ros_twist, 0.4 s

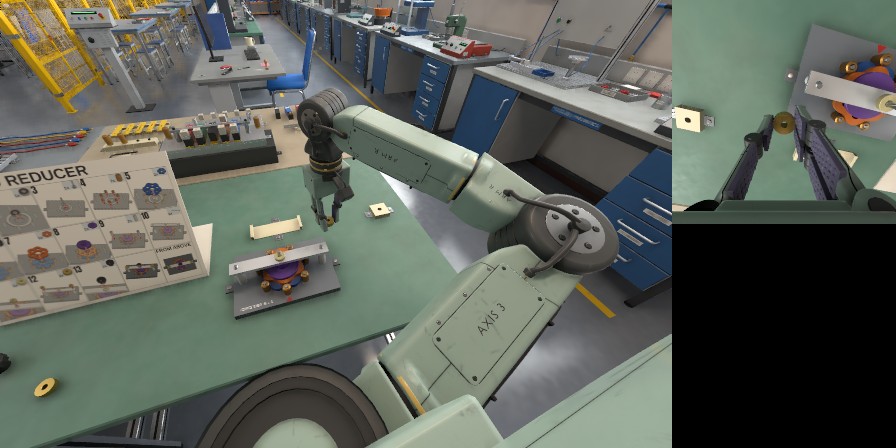R 620 -168 114, 1 -1 -100, -15 99 -1, 26. Base. Camera 231 -30 520, 64 -26 -72, -38 -93 0

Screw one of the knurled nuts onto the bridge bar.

twist: {linear: {x: -0.109, y: 0.081, z: -0.002}, angular: {x: 0.00, y: 0.00, z: 0.57}}
gripper: {position: 0.017}
cmd_vel: {linear: {x: 0.000, y: 0.000}, angular: {z: 0.000}}
